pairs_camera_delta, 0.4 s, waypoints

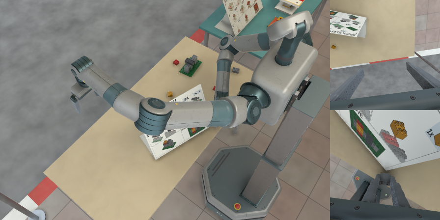R 314 78 1857, 3 54 84, 26 -82 52, 31. L -330 -44 1336, -12 42 90, -63 67 -40, 128. Base. Camera 1658, -4 -54 -84

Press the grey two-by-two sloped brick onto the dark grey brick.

R: position x=+54 y=-159 z=+47 rotation rx=-0.9 ry=-12.3 rz=-20.0 grip=-31 | L: position x=+1 y=-1 z=+0 | base forward=+0 left=+0 turn_left=+0.0
